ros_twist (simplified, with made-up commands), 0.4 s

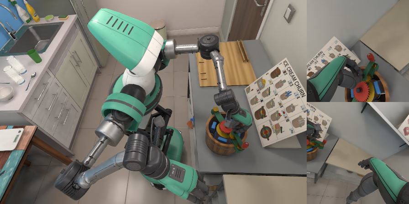R 344 -413 432, 0 0 -100, 100 -1 0, 96, tips 15 -12 123, 21 106 124, 4 106 125, -13 107 122, -28 104 102. L 514 -79 227, -8 -2 -100, -99 -10 9, 0, tips 16 -41 123, 23 -53 124, 6 -52 122, -10 -41 60, -22 -41 55. Base. Camera 368 -540 1004, -29 53 -80, 94 32 -13

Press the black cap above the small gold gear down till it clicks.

right_twist: {linear: {x: 0.000, y: 0.000, z: 0.000}, angular: {x: 0.00, y: 0.00, z: 0.00}}
right_gripper: {position: 0.096}
right_thumb: {thumb_x: 0.000, thumb_y: 0.000, thumb_z: 0.000}
right_index: {index_x: 0.000, index_y: 0.000, index_z: 0.000}
right_middle: {middle_x: 0.000, middle_y: 0.000, middle_z: 0.000}
right_ring: {ring_x: 0.000, ring_y: 0.000, ring_z: 0.000}
right_little: {little_x: 0.000, little_y: 0.000, little_z: 0.000}
left_twist: {linear: {x: -0.002, y: -0.002, z: 0.000}, angular: {x: 0.12, y: -0.06, z: -0.01}}
left_gripper: {position: 0.000}
left_thumb: {thumb_x: 0.000, thumb_y: 0.000, thumb_z: 0.000}
left_index: {index_x: 0.000, index_y: 0.000, index_z: 0.000}
left_middle: {middle_x: 0.000, middle_y: 0.000, middle_z: 0.000}
left_ring: {ring_x: 0.000, ring_y: 0.000, ring_z: 0.000}
left_little: {little_x: 0.000, little_y: 0.000, little_z: 0.000}
cmd_vel: {linear: {x: 0.000, y: 0.000}, angular: {z: 0.000}}
